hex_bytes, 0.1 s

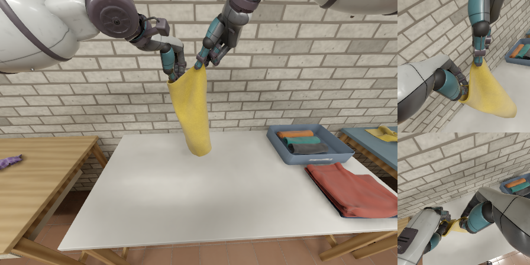R 7 103 470, -64 77 0, 44 37 82, 0, tips 21 48 152, 24 70 154, 9 55 81. L -74 156 494, 10 97 24, -37 26 -89, 0, tips 21 -52 151, 30 -70 154, 6 -68 153. Base. Head 0 38. Camera 1503, 0 62 79, 100 0 0

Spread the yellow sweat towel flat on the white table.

800800800800800800FFF800800800800800800800800800800800800800800800D648048318038027E38027FF7E5804800800800800800
